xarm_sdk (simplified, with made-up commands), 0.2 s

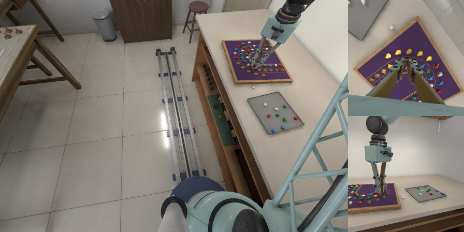R 846 146 62, 0 0 -100, 22 97 0, 11. Base. Camera 36 242 625, 41 23 -88, 50 -87 0
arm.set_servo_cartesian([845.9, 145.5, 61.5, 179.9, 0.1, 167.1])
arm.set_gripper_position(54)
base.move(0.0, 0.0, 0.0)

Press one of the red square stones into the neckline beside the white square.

arm.set_servo_cartesian([846.8, 146.0, 52.5, 179.9, 0.1, 167.1])
arm.set_gripper_position(2)
base.move(-0.1, -0.1, 0.0)
